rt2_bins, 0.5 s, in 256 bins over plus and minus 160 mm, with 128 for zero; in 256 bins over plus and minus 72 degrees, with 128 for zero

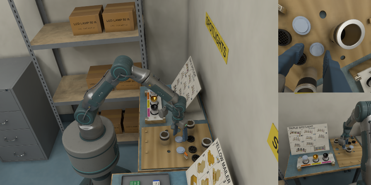R 561 -92 42, -8 7 -99, -66 75 11, 60. Base. Camera 389 -1159 1183, -2 80 -60, 99 -5 -10

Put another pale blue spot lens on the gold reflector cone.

0 128 129 126 128 128 128 86 128 128 128
